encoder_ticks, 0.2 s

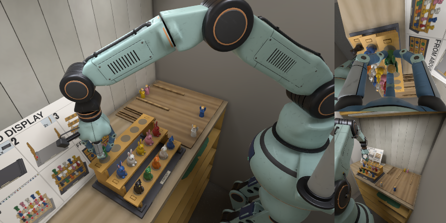R joints -38 48 64 -4 64 80, 500 396 166, 0 1 -100, 77 -64 0, 17, tips 0 -15 146, 15 8 146, -15 9 146. Torso joints 309. Base. Camera 118 630 643, 40 -67 -62, -86 -51 0
1614,2596,2774,2008,2771,2954,17,0,-15,146,15,8,146,-15,9,146,309,0,0,2048

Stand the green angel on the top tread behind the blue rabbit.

1614,2594,2784,2011,2758,2981,2,0,-5,141,2,1,139,-2,2,140,309,0,0,2048
